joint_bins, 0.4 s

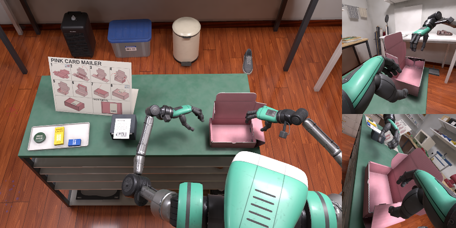R joints 66 52 -56 105 91 -55 -20, 519 -83 989, 10 22 -97, 44 86 24, 63, tips 15 8 124, 23 85 125, 6 86 125, -10 40 66, -22 39 60. L joints 38 45 -15 89 109 -78 -22, 502 188 994, -26 -62 -74, -67 66 -33, 46, tips 15 -16 125, 21 -77 125, 4 -78 125, -12 -78 121, -27 -80 109. Torso joints 252. Base. Camera -267 216 2237, 55 6 -83, 8 -100 -2

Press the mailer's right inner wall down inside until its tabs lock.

96 132 160 90 208 108 16 167 128 128 128 128 128 128 128 128 128 128 128 128 128 128 128 127 142 115 173 93 145 167 108 127 128 128 128 129 128 128 128 127 128 129 128 128 128 128 128 128 128 128
